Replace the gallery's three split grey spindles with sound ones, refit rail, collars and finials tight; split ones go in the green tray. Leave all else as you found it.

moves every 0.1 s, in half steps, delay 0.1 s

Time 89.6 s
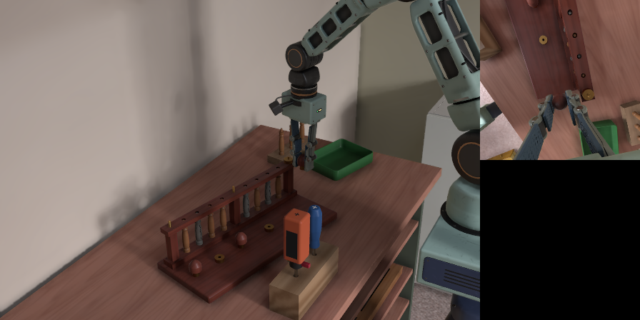C529 R533701602499600500434499575026e581575554

R508562491500526500500
R502562497500510500500
R498562499
R500560500e468528519
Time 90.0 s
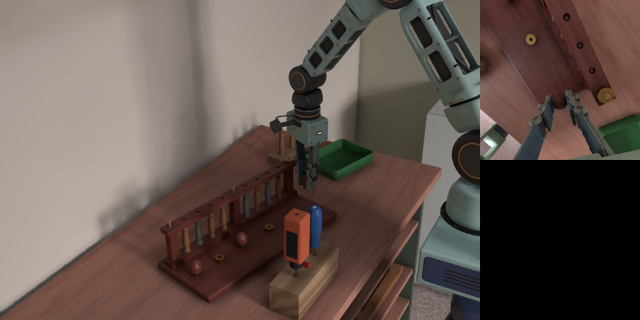C529 R534715601500600500448500586026e576579557

R500550500e473524514
R500536500e483520513
R501526498e491514511
R501520498500500500514e493512508
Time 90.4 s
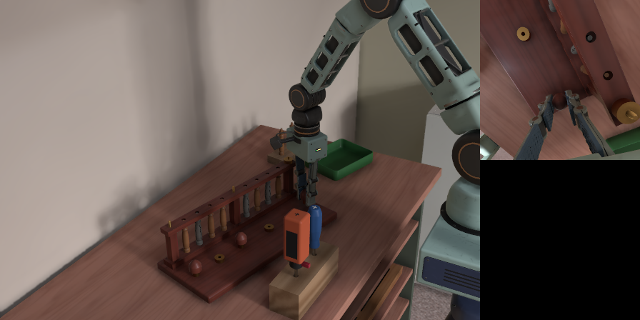C529 R534725601500600500448500585026e570585560

R500512500e495508504
Re499502502
hold
hold
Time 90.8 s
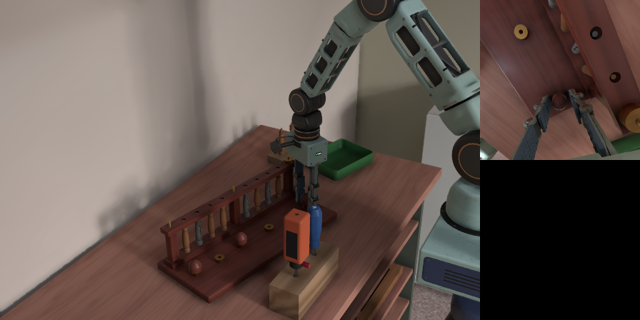C529 R534727601500600500448500585040e569587562

hold
R500476500
R500452500
R500432500
R499422502500504500500
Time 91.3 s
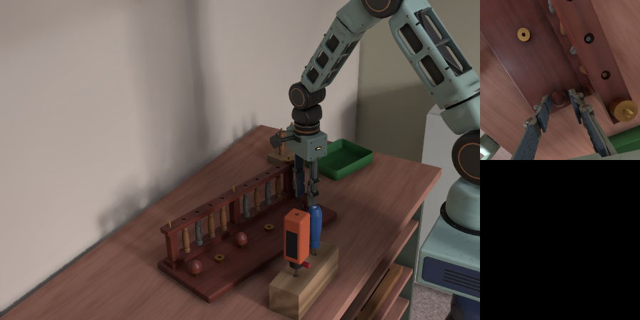C529 R534722601500600500448500585040e572584559

R494414506500520500500
R490420513501540498497
R482438522499564497500
R478460529498584499500
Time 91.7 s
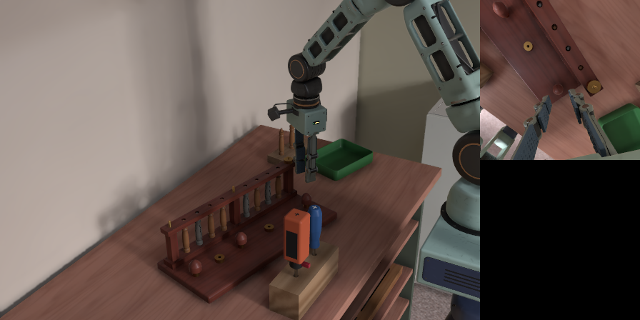C529 R533704602500600501462499593039e577576552

R476472533500594500500
R476480530500596500500
R476482530500596500500
R475482532500592500500
